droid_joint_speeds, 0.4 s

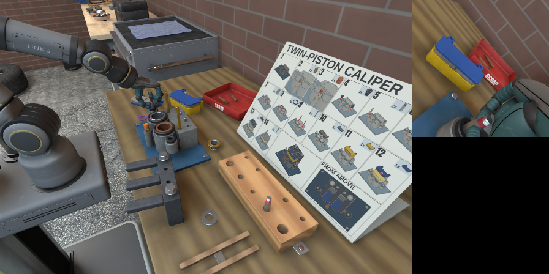R joints 12 -30 12 144 20 26 -22, 373 30 90, 7 -2 -100, 99 11 6, 2, tips 17 27 90, 15 47 91, 5 38 53. Torso joints 453. Base. Camera 252 -620 457, 33 72 -62, 90 -44 -3

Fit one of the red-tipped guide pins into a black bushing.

[-0.02, 0.03, 0.00, 0.04, 0.01, -0.07, -0.01, 1.00, 0.000, 0.000, 0.000, 0.000, 0.000, 0.000, 0.000, 0.000, 0.000, 0.000, 0.000, 0.000, 0.000]
